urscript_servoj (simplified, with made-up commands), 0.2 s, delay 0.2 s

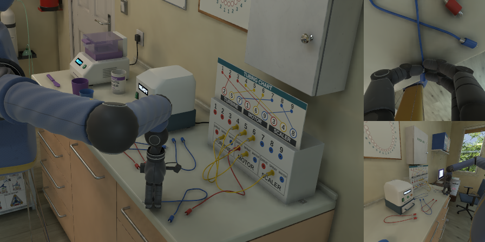R joints 120 66 -131 133 -72 -1 -96, 525 -398 906, 0 1 -100, -36 -93 -1, 1, tips 0 -14 158, 15 7 160, -15 12 160. Torso joints 686. Base. Camera 79 -1747 1909, 33 84 -44, 94 -34 5
servoj([2.0908, 1.1566, -2.2837, 2.3205, -1.2630, -0.0088, -1.6785])
rq_move(253)
set_thumb([0.000, -0.014, 0.158])
set_index([0.015, 0.007, 0.160])
set_middle([-0.015, 0.012, 0.160])
set_torso([0.686])
set_base([0.000, 0.000, 0.0000])

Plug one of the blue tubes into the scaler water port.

servoj([2.1518, 1.1724, -2.2400, 2.3360, -1.3270, 0.0665, -1.6608])
rq_move(255)
set_thumb([0.000, -0.010, 0.156])
set_index([0.015, 0.003, 0.158])
set_middle([-0.015, 0.009, 0.158])
set_base([0.000, 0.000, -0.0002])
